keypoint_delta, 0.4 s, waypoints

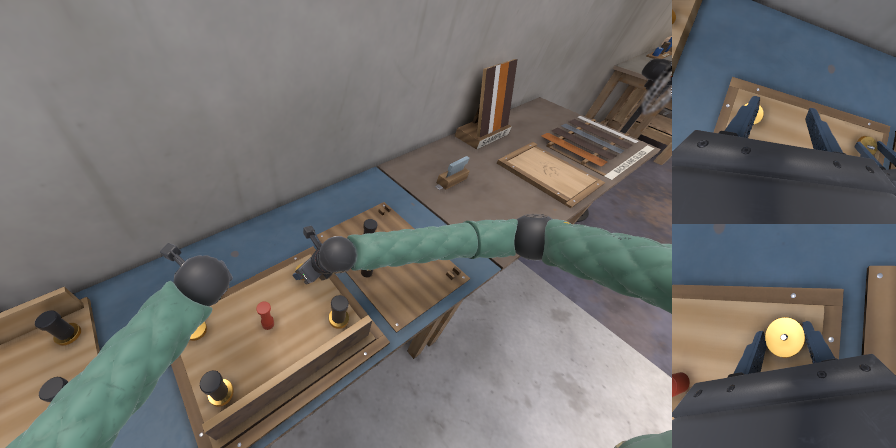R -68 765 521, -44 82 36, 63 0 77, 51. L -289 638 383, -36 82 44, 77 0 64, 65. Base. Camera 795, 2 74 68, 100 -3 0

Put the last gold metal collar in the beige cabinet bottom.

R501501500490499489508499511 L500500500497500497505500503 B500500500
